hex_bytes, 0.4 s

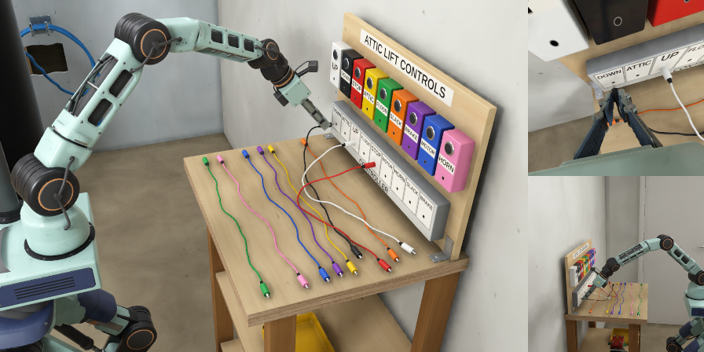R 162 731 1382, 60 78 19, 29 0 -96, 12. Base. Camera 823, 0 55 83, 100 0 0

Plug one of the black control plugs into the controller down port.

85C7FE8507EE7F3822FFF800800800
